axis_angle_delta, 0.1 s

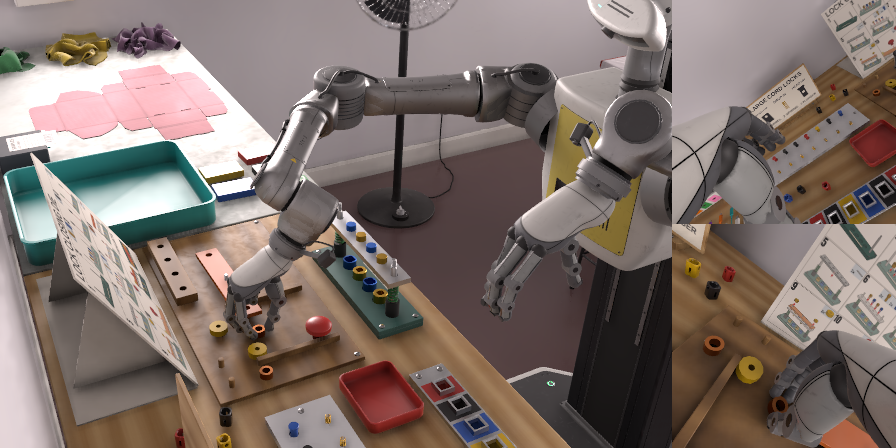R 748 -83 17, 0 0 -100, 100 -7 0, 17, tips 15 31 134, 26 61 136, 7 66 135, -11 44 71. L 518 320 296, 0 0 -100, -100 0 0, 104, tips 9 10 133, 25 -112 135, 7 -113 135, -11 -113 131. Base. Camera 1088 926 882, -37 -76 -53, -90 44 0

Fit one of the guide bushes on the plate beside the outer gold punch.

right position: 0.0 0.0 0.0; gripper: 1.2; thumb: 0.1 0.5 -0.1; index: -0.1 -0.1 0.0; middle: 0.0 -0.2 0.0; ring: 0.0 0.0 -0.1
left position: 0.0 0.0 0.0
base: 0.0 0.0 0.0
